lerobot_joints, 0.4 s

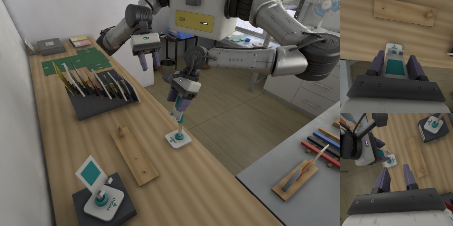R joints 58 15 -57 115 -128 85 21, 477 66 321, 33 55 -77, 86 -51 0, 34. L joints 74 52 -91 125 54 -70 -124, 474 181 208, 39 -16 -91, -38 -92 0, 55. Torso joints 414. Camera 917 478 609, -61 -46 -65, -60 80 1
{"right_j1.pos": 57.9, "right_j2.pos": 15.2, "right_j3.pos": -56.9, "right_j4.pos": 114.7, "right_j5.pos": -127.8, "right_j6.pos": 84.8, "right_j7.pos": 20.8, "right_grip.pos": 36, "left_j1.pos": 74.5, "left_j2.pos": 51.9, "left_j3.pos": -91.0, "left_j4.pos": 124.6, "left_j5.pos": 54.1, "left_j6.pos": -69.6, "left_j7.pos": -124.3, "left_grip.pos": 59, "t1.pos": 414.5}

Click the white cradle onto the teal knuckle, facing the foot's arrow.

{"right_j1.pos": 57.9, "right_j2.pos": 15.2, "right_j3.pos": -56.9, "right_j4.pos": 114.7, "right_j5.pos": -127.8, "right_j6.pos": 84.8, "right_j7.pos": 20.8, "right_grip.pos": 36, "left_j1.pos": 73.7, "left_j2.pos": 51.8, "left_j3.pos": -91.4, "left_j4.pos": 124.3, "left_j5.pos": 53.1, "left_j6.pos": -69.1, "left_j7.pos": -124.1, "left_grip.pos": 44, "t1.pos": 414.5}
